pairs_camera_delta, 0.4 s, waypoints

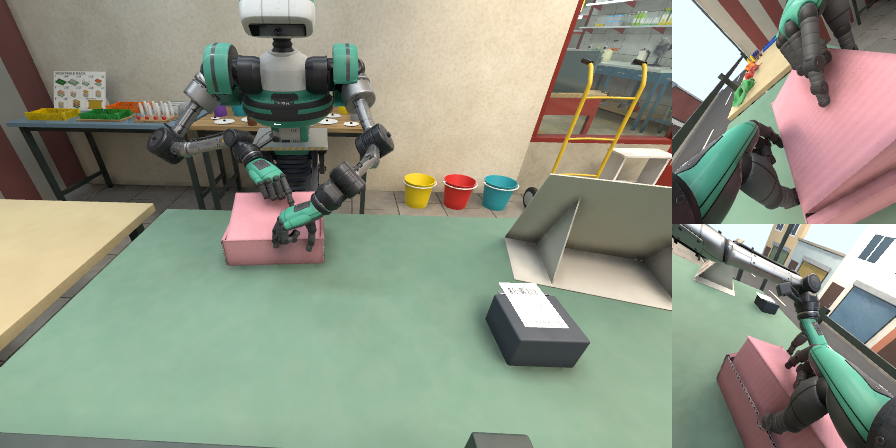R -146 -57 853, 28 88 37, 58 15 -80, 51, tips 17 3 125, 14 94 126, 6 44 71, -10 40 63, -21 39 57. L -107 52 758, -15 85 50, 99 11 10, 44, tips 16 -7 125, 15 -88 126, 6 -44 75, -10 -40 66, -22 -39 60. Base. Camera 1297, 1 -85 -53

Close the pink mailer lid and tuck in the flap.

R: position x=-4 y=+1 z=+13 rotation rx=+6.2 ry=-7.3 rz=+1.9 grip=+3 thumb thumb_x=-1 thumb_y=-2 thumb_z=+0 index index_x=+0 index_y=+1 index_z=+0 middle middle_x=+0 middle_y=+0 middle_z=+2 ring ring_x=+0 ring_y=+0 ring_z=+1 little little_x=+0 little_y=+0 little_z=+0 | L: position x=+0 y=+0 z=+0 thumb thumb_x=+1 thumb_y=+0 thumb_z=+0 index index_x=+0 index_y=+0 index_z=+0 middle middle_x=+0 middle_y=+0 middle_z=+0 ring ring_x=+0 ring_y=+0 ring_z=+0 little little_x=+0 little_y=+0 little_z=-1 | base forward=+0 left=+0 turn_left=+0.0
